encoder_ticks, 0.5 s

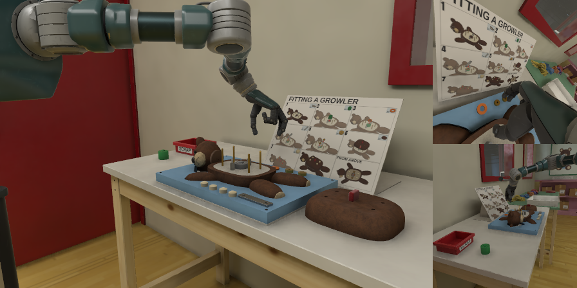R joints 90 60 -105 89 53 -83 105, 581 -412 132, -1 0 -100, 36 -93 0, 60, tips 15 10 124, 24 85 126, 6 85 125, -10 40 66, -21 39 59. Torso joints 751. Base. Camera -402 -799 308, 84 50 -20, 50 -86 -2
3075,2726,850,3058,2656,1102,3242,60,15,10,124,24,85,126,6,85,125,-10,40,66,-21,39,59,751,0,0,2048

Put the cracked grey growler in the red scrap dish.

3041,2705,891,3148,2777,841,3649,54,15,11,124,24,82,125,6,82,125,-10,41,66,-21,39,59,750,0,0,2048
